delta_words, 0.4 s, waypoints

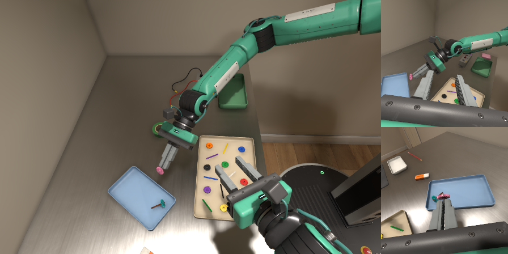R -101 609 322, -45 51 -73, -84 3 54, 3. L 71 444 225, -43 29 86, 90 5 43, 42. Camera 713, -3 80 60, 100 4 0

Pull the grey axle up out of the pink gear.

R right 82 up 23 away 20 tipnear 3 ccw 22 tipleft 2 close 3 L left 33 down 82 away 36 tipnear 6 cw 15 tipright 3
